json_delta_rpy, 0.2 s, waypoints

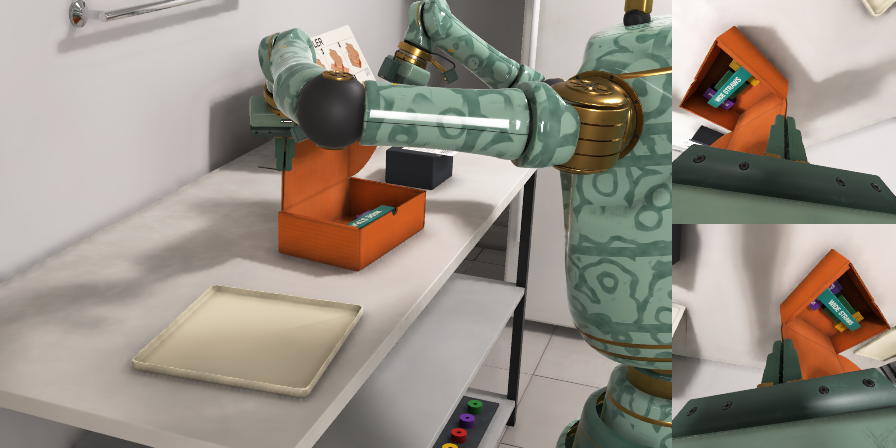R 616 -162 182, 27 35 -90, -81 59 -1, 2. L 609 168 182, 28 -33 -90, 79 61 2, 2. Base. Camera -284 1415 632, 50 -79 -34, -84 -54 1

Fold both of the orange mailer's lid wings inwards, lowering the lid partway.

{"right": {"position": {"x": -10.8, "y": 16.8, "z": -5.0}, "rotation": {"roll": 0.1, "pitch": 1.1, "yaw": -18.0}, "grip": 0.00}, "left": {"position": {"x": -11.5, "y": -19.2, "z": -5.0}, "rotation": {"roll": -0.4, "pitch": 1.1, "yaw": 17.7}, "grip": 0.00}, "base": {"forward": -0.3, "left": 0.6, "turn_left": 0.0}}
